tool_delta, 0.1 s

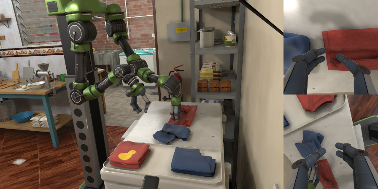R -37 446 1118, 13 99 -6, -82 14 55, 25, tips 0 -22 145, 12 20 147, -12 20 146. L 165 548 1211, -1 100 -3, 49 3 87, 29, tips 0 23 145, 12 -22 146, -12 -22 147. Base. Camera 598, -3 30 95, 100 9 0

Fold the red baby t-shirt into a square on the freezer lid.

R500500500500500500499t500500500i500500500m500501500 L501499501500500500499t500500500i500499500m500500500
